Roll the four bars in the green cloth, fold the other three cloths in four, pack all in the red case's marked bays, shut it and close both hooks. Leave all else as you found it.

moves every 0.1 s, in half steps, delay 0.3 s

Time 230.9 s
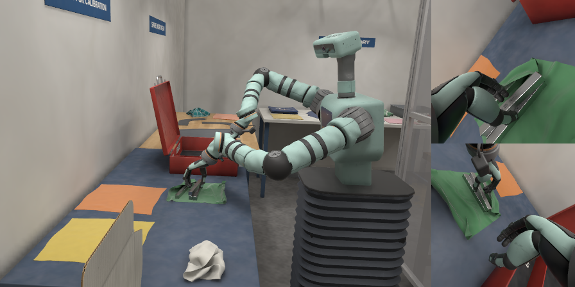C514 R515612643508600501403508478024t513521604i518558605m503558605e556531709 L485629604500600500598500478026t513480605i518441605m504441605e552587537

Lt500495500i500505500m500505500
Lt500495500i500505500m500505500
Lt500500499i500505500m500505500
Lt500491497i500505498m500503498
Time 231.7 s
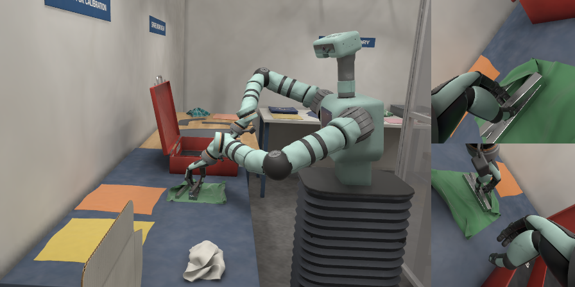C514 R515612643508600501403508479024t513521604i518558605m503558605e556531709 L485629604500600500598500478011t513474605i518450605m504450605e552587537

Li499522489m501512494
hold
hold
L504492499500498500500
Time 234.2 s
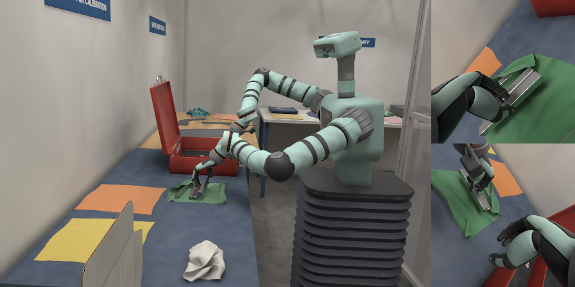C514 R515612643508600501403508478024t513521604i518558605m503558605e556531709 L492628602500600500600500491009t513471604i519450605m502450605e553587535

L503500503
hold
L500496500
hold
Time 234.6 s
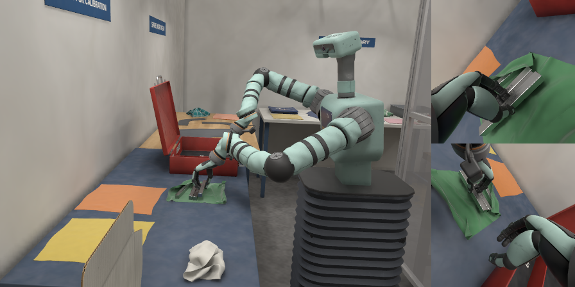C514 R515612643508600501403508478024t513521604i518558605m503558605e556531709 L492629603500600500600500491009t513471604i519450605m502450605e553588535

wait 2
L503498501t502481493i498512495m501506497
Lt500499500i500501500m500501500
Lt500501500i500499500m500499500
Lt500501500i501498500m500498500
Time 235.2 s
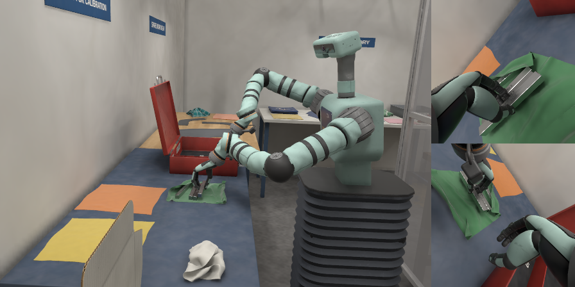C514 R515612643508600501403508478024t513521604i518558605m503558605e556531709 L492630603500600500600500491009t513471604i519450605m502450605e553588536

Lt500501499i501497500m500497500
Lt500503499i501496500m500496500
Lt500505500i500493500m500496500
Li499493500m501496500
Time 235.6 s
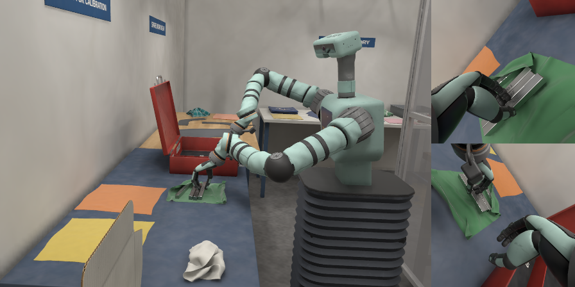C514 R515612643508600501403508478024t513521604i518558605m503558605e556531709 L492630603500600500600500491012t513474605i518449605m502449605e553588536

Lt500502500i499494500
hold
Li499498500
Li499499501
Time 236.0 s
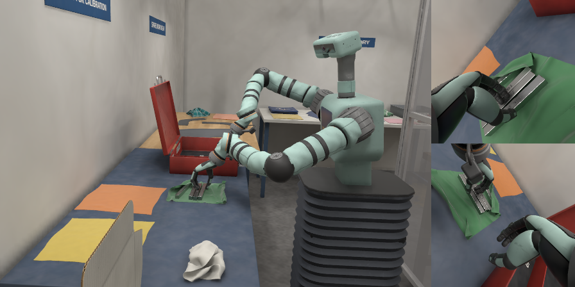C514 R515612643508600501403508478024t513521604i518558605m503558605e556531709 L492630603500600500600500491021t513478604i518443605m503444605e553588536

hold
Li500500501
Li500501500
L502494499t500499500i500502499
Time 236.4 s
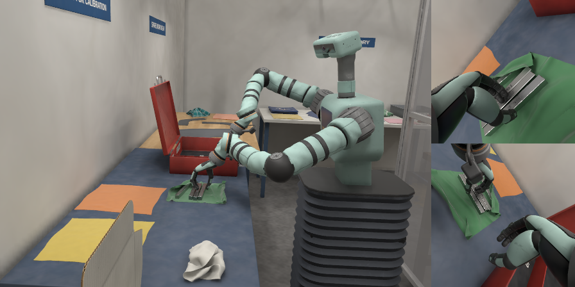C514 R515612643508600501403508478024t513521604i518558605m503558605e556531709 L492630603500600500600500491024t513478604i517440605m503443605e553588536

L502486499t500494499i500505499m500502500
L502480499t500495499
L503478501t500499500i500501500m500501500
L496478500t500504501i501498500m500498500
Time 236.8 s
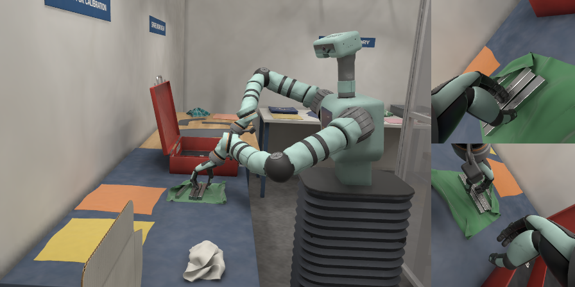C514 R515612643508600501403508478024t513521604i518558605m503558605e556531709 L492629603500600500600500491023t513478604i517441605m503443605e553588536

L486480497501504502500t500506501m500497500
L474482495501506502500i500497501
L460484492500508500500
L456486492498510501500t500502500m500499500
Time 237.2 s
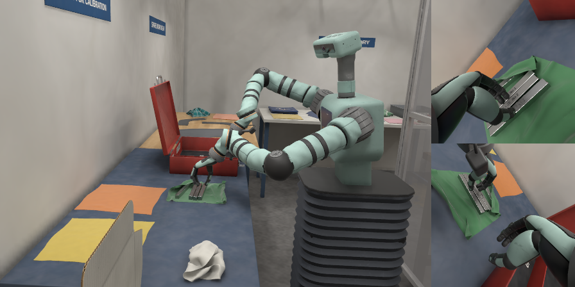C514 R515612643508600501403508479024t513521604i518558605m503558605e556531709 L491626603500600500600500491019t513475604i517444605m503444605e552586535

L457488494500510500500
L461492494501510502500
L465496494501508502500
L470500495501506502500
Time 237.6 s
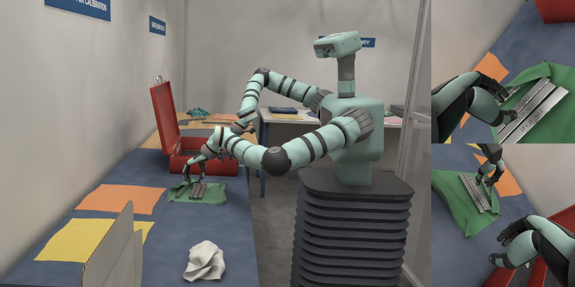C514 R515612643508600501403508479024t513521604i518558605m503558605e556531709 L483623601500600500599500485026t513480604i517441606m503442605e550583537

L475500497501504502500
L484500498
hold
hold
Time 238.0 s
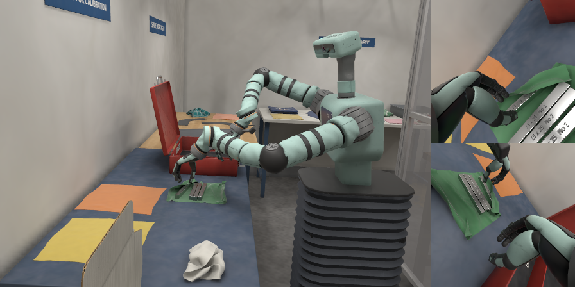C514 R515612643508600501403508479024t513521604i518558605m503558605e556531709 L475623600500600500598500479027t513480604i517441606m503441605e549582540

hold
L502504499
L503512501
L503518501
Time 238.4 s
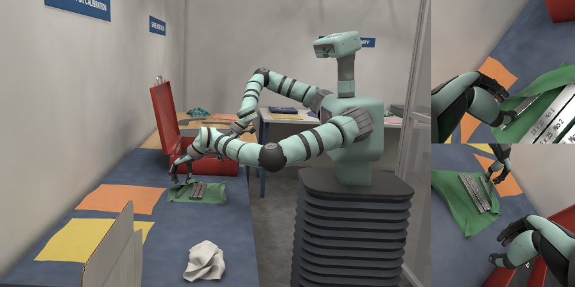C514 R515612643508600501403508478024t513521604i518558605m503558605e556531709 L472623600500600500598500478027t513480604i517441606m503441605e548582541

L502520499
L503520501500502500500
L504518500
L503514501
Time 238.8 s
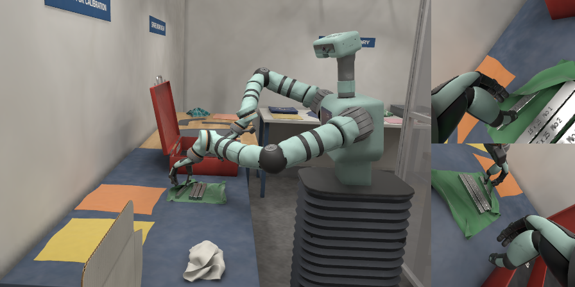C514 R515612643508600501403508479024t513521604i518558605m503558605e556531709 L472627600500600500598500478027t513480604i517441606m503441605e549583542

L503510503
L504508505
L503506507
L504504509
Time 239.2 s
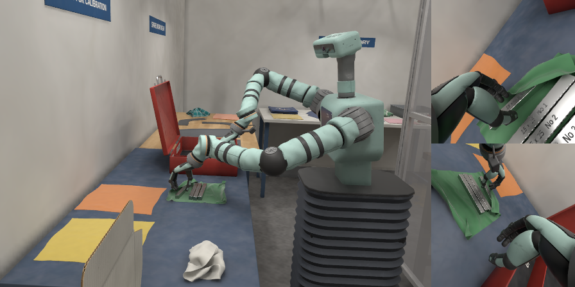C514 R515612643508600501403508478024t513521604i518558605m503558605e556531709 L472631600500600500597500477027t513480604i517441606m503441605e549586542

L506502510i500502499
L506500510t500499500i500501499m500501500
L504498509
L502498506
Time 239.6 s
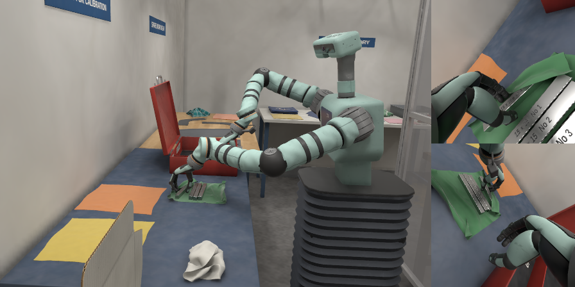C514 R515612643508600501403508478024t513521604i518558605m503558605e556531709 L473633601500600500597500477027t513480604i517441606m503441605e549587544

Lt500499500
L504496500t501493499i500504500m500502500
Lt501487497i500508498m500504499
Lt501486496i500509498m500505499
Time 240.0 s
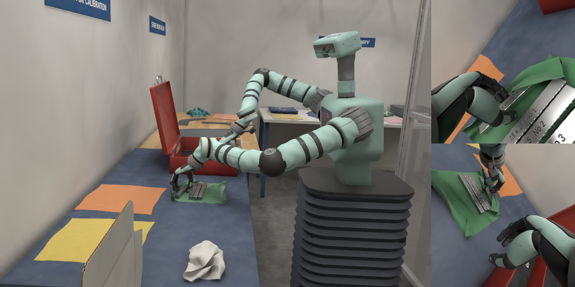C514 R515612643508600501403508478024t513521604i518558605m503558605e556531709 L473634603500600500597500477025t513480604i517442605m503442605e549587545

Lt500493498i500504499m500503499
Lt500501501i500500501m500500501
Lt500506502i500497501m500498501
Li500498501m500499501
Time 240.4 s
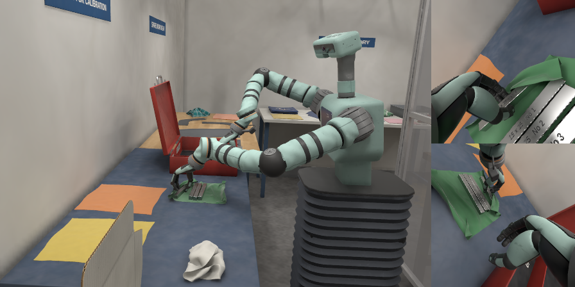C514 R515612643508600501403508478024t513521604i518558605m503558605e556531709 L473634603500600500597500477012t513471603i517447604m503445604e549587545

Lt500494499i500505499m500503499
Lt502478492i500515495m500508497
Lt504467484i499522491m501513495
Lt504469483i499521490m501512495
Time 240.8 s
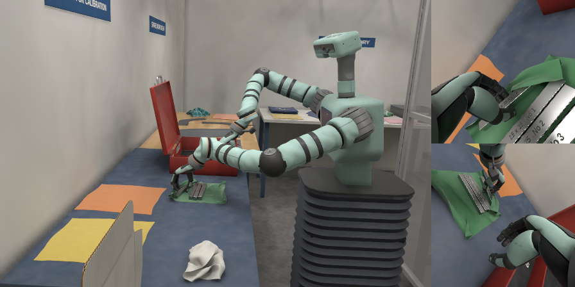C514 R515612643508600501403508478024t513521604i518558605m503558605e556531709 L473633603500600500597500477018t513475604i518445605m503444605e549587545

hold
Li498521490m500512495
Lt504470483
Lt504469483i500522490m500513495
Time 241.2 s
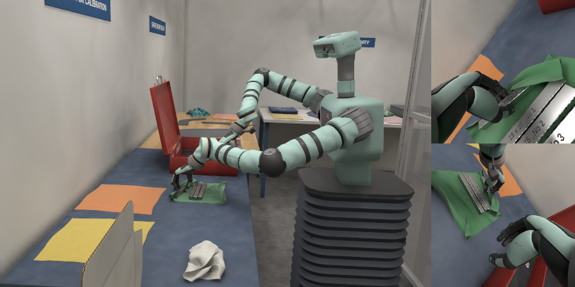C514 R515612643508600501403508478024t513521604i518558605m503558605e556531709 L473634603500600500597500477009t513470603i518449604m504447604e549587545

hold
hold
L504492499i499523489m500514494
L507488497
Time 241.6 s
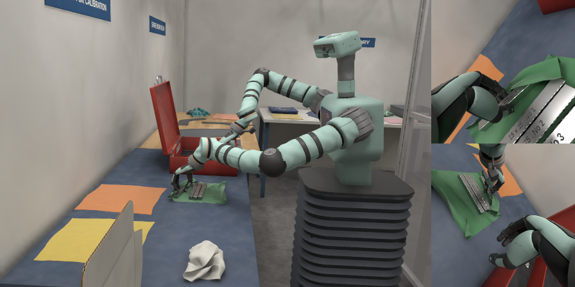C514 R515612643508600501403508478024t513521604i518558605m503558605e556531709 L473634603500600500597500477009t513470603i517449605m504448605e549587545

L510488498
L512486497t504468482
L514484497500496500500
L515480494500492500500
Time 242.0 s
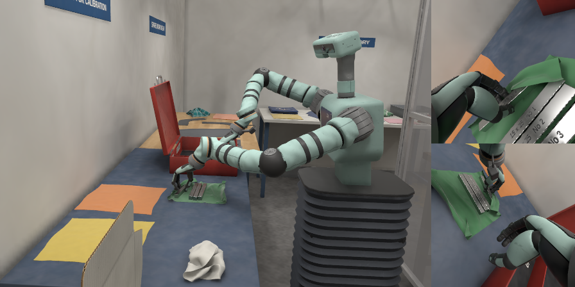C514 R515612643508600501403508478024t513521604i518558605m503558605e556531709 L474633603500600500597500477009t513470603i519449605m502448605e549587544

L515480494500490500500
L515482494500490500500
L514484497500492500500
L510488498500494500500
